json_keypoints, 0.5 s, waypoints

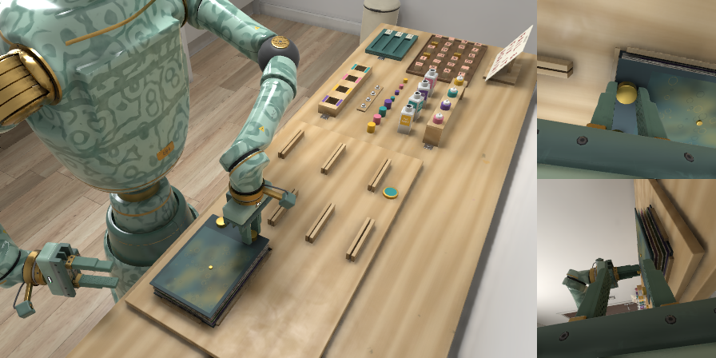R 278 -322 96, 90 43 -6, -3 -8 -100, 40. L 451 -81 72, -1 1 -100, -4 -100 -1, 24. Base. Camera 820 -576 813, -39 61 -69, 86 52 -3
{"right": {"points": [169.6, -373.9, 103.1, 278.5, -319.9, 126.1, 276.7, -324.5, 66.0]}, "left": {"points": [451.6, -82.4, 191.8, 449.9, -103.3, 71.6, 451.7, -59.7, 71.9]}, "base": [0.0, 0.0, 0.000]}

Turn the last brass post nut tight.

{"right": {"points": [169.6, -374.0, 103.1, 278.5, -320.0, 126.0, 276.8, -324.5, 66.0]}, "left": {"points": [451.7, -82.8, 191.3, 433.1, -89.7, 71.5, 467.9, -75.2, 71.2]}, "base": [-0.1, 0.0, 0.000]}
